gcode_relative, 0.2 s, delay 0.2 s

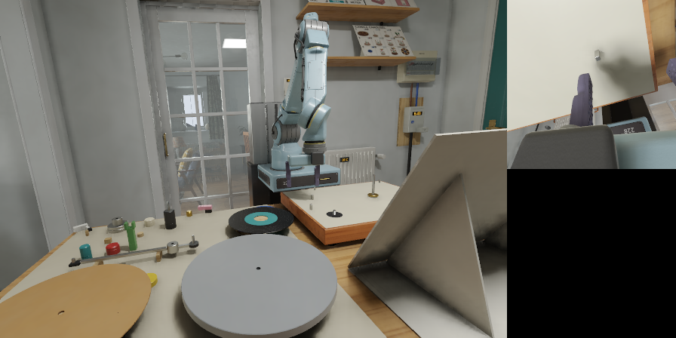R 477 -61 106, 1 0 -100, -23 -97 0, 72. Base. Camera 1113 -374 287, -96 19 -19, 20 98 -5

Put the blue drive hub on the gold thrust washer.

G91 G1 X-4.6 Y-25.1 Z-8.6 A0.1 B0.0 C-7.9 S72.0
